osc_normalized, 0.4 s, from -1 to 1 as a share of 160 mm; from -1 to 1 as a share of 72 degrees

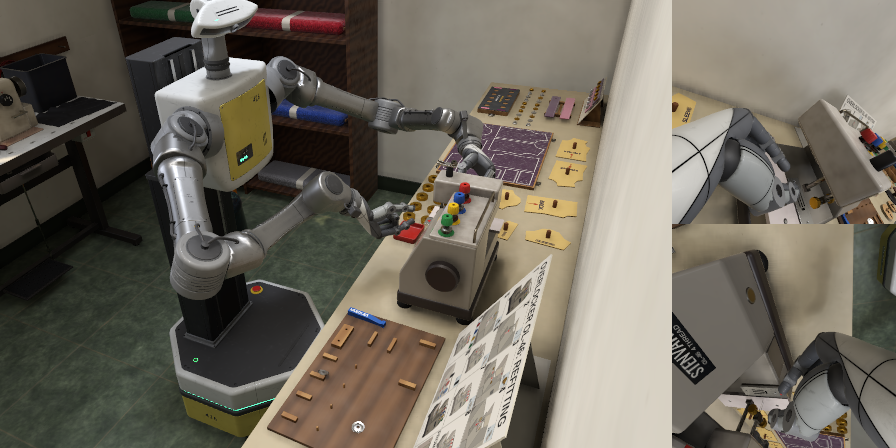R 605 -63 155, 75 66 2, -5 8 -100, 10, tips 15 32 134, 17 69 136, 7 47 80, -11 43 71. L 702 90 170, -24 -93 -28, -96 19 19, 7, tips 16 -34 134, 17 -67 135, 7 -47 80, -11 -43 71. Base. Camera 949 -1158 894, -37 75 -55, 91 42 -4

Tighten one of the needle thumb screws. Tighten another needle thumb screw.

[0.166, 0.087, -0.043, 0.000, -0.096, -0.003, 1.00, 0.005, 0.038, -0.010, 0.004, -0.040, -0.010, 0.000, -0.001, -0.016, 0.000, 0.003, -0.006, -0.032, -0.029, 0.003, 0.092, 0.190, 0.025, 0.85, 0.000, 0.000, 0.000, 0.000, 0.000, 0.000, 0.000, 0.000, 0.000, 0.000, 0.000, 0.000, 0.000, 0.000, 0.000]
